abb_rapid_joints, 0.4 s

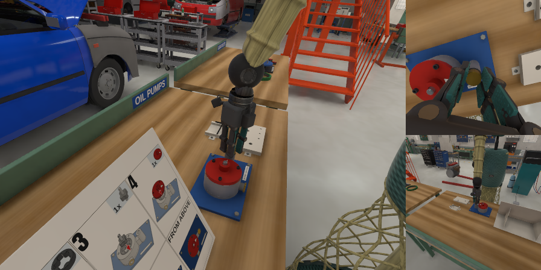R joints 144 -8 8 124 6 -19 49, 593 -115 96, 0 1 -100, -69 -73 -1, 25. Torso joints 674. Base. Camera 633 423 477, 8 -83 -55, -99 -14 8
MoveAbsJ [144.2,-8.2,8.4,124.1,6.0,-19.3,49.3], vmax, fine, tool0;
g_MoveTo 24.6;
Set_torso [673.6];
Set_base [0.0,0.0,0.0];

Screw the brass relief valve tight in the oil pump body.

MoveAbsJ [144.0,-6.3,9.4,124.2,-0.3,-19.2,41.6], vmax, fine, tool0;
g_MoveTo 39.6;
